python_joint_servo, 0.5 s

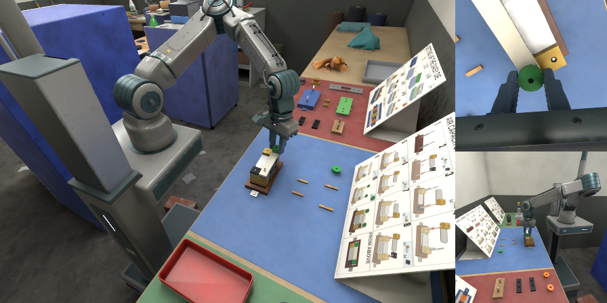R joints 14 64 -77 122 73 66 78, 208 -397 97, 0 -1 -100, 47 88 -1, 29. Torso joints 562. Base. Camera -372 -514 588, 67 35 -66, 42 -90 -5
arm.servo_j([0.246, 1.108, -1.344, 2.127, 1.277, 1.144, 1.370])
arm.gripper.move(0.029)
torso.move(0.562)
base.move(0.000, 0.000, 0.000)

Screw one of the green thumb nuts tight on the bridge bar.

arm.servo_j([0.241, 1.134, -1.363, 2.124, 1.286, 1.176, 1.707])
arm.gripper.move(0.014)
